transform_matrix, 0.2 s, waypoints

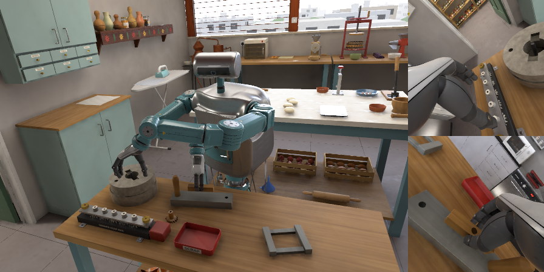R 403 143 89, 0 0 -100, 77 64 0, 20, tips 15 30 124, 21 65 125, 4 65 125. L 647 31 226, 0 0 -100, -64 77 0, 83, tips 15 2 125, 21 -96 125, 4 -96 125. Base. Camera 1048 892 756, -62 -68 -40, -72 70 -7
right matrix: -0.639 0.769 0.002 0.403 0.769 0.639 -0.002 0.143 -0.003 0.001 -1.000 0.089; gripper: 0.020; thumb: 0.015 0.030 0.124; index: 0.021 0.065 0.125; middle: 0.004 0.065 0.125
left matrix: -0.771 -0.636 0.004 0.647 -0.636 0.771 0.002 0.031 -0.004 -0.001 -1.000 0.226; gripper: 0.083; thumb: 0.015 0.002 0.125; index: 0.021 -0.096 0.125; middle: 0.004 -0.096 0.125
base: 0.000 0.000 0.000

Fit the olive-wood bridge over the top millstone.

right matrix: -0.639 0.769 0.003 0.403 0.769 0.639 -0.002 0.143 -0.004 0.001 -1.000 0.089; gripper: 0.005; thumb: 0.016 0.041 0.121; index: 0.020 0.058 0.123; middle: 0.005 0.061 0.124
left index: 0.021 -0.097 0.125
